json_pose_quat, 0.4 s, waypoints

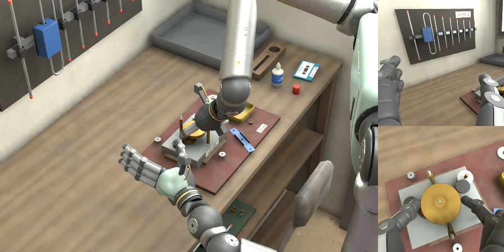R 522 -189 78, 47 -38 -80, -64 -77 -1, 68, tips 0 -44 145, 23 102 129, 0 42 147, -23 98 134. L 577 72 224, 66 -74 14, -70 -67 -24, 126, tips 0 76 145, 23 -74 147, 0 -74 147, -23 -74 147. Base. Camera 278 1133 1249, 15 -74 -65, -98 -19 -1
{"right": {"position": [0.522, -0.189, 0.078], "rotation": [0.106, 0.891, -0.323, 0.300], "gripper": 0.068, "thumb": [0.000, -0.044, 0.145], "index": [0.023, 0.102, 0.129], "middle": [0.000, 0.042, 0.147], "ring": [-0.023, 0.098, 0.134]}, "left": {"position": [0.577, 0.072, 0.224], "rotation": [0.221, 0.559, -0.339, 0.724], "gripper": 0.126, "thumb": [0.000, 0.076, 0.145], "index": [0.023, -0.074, 0.147], "middle": [0.000, -0.074, 0.147], "ring": [-0.023, -0.074, 0.147]}, "base": [0.000, 0.000, 0.000]}

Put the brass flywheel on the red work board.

{"right": {"position": [0.522, -0.188, 0.081], "gripper": 0.048, "thumb": [0.000, -0.034, 0.144], "middle": [0.000, 0.026, 0.145], "ring": [-0.023, 0.102, 0.131]}, "left": {"rotation": [0.221, 0.559, -0.339, 0.723]}}
